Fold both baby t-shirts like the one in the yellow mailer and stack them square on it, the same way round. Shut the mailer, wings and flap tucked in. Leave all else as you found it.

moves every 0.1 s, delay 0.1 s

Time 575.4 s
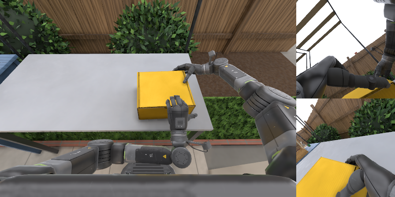C555 R545625380418544463467517593096t519477617i521596625m504596625r488597622l472597606e596580301 L532605324500530595502595470049t598516585i522453625m505449625r488450621l472451609e453622272 E500554

L490505518
L494506511498500499500
L497508505498500500500
Rt495502501 L499508500
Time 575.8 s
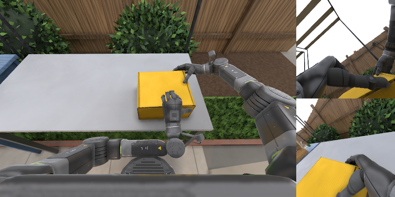C555 R545625380418544463467517593096t520476617i521596625m504596625r488597622l472597606e596580301 L528608332500533594502594467049t598516585i522453625m505449625r488450621l472451609e449621274 E500554

L499509498
L499510497
L499510497e501501500
L499509497
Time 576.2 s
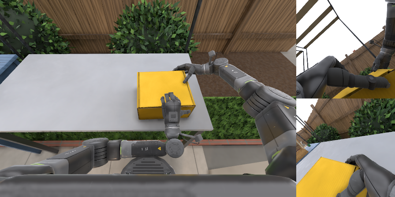C555 R545625380418544463467517593096t520477618i521596625m504596625r488597622l472597606e596580301 L528612332500534594502594466049t598516585i522453625m505449625r488450621l472451609e449622273 E500554

L499508498
L499507498
L499506498
L499506499
